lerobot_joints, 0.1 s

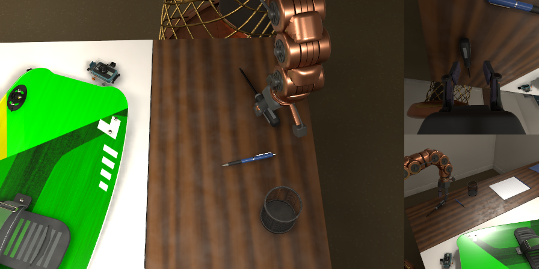R joints -54 28 -2 1 -3 37 169, 421 537 83, -11 -28 -95, 93 -36 0, 50. Torso joints 590. Camera 954 839 1082, -32 -33 -89, -70 72 -1
{"j1.pos": -53.6, "j2.pos": 27.7, "j3.pos": -2.5, "j4.pos": 1.1, "j5.pos": -2.9, "j6.pos": 36.5, "j7.pos": 169.0, "grip.pos": 52, "t1.pos": 590.4}

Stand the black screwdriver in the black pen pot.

{"j1.pos": -57.8, "j2.pos": 28.1, "j3.pos": -0.2, "j4.pos": 1.1, "j5.pos": -3.5, "j6.pos": 36.2, "j7.pos": 168.9, "grip.pos": 52, "t1.pos": 588.6}
